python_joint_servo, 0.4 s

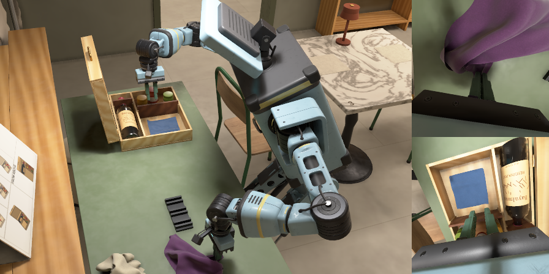R joints 112 58 -77 106 -84 94 131, 487 -283 145, -3 14 -99, 99 15 -1, 20. L joints 103 94 -95 127 78 -73 50, 331 445 14, 0 1 -100, 26 -97 -1, 2. Torso joints 390. Base. Camera 546 1307 1192, -14 -77 -62, -99 16 3
right.servo_j([1.952, 1.006, -1.335, 1.856, -1.471, 1.643, 2.279])
right.gripper.move(0.020)
left.servo_j([1.789, 1.638, -1.653, 2.216, 1.358, -1.279, 0.871])
left.gripper.move(0.002)
torso.move(0.390)
base.move(0.000, 0.000, 0.000)

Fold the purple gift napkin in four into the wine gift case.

left.servo_j([1.785, 1.641, -1.657, 2.219, 1.357, -1.273, 0.872])
left.gripper.move(0.005)
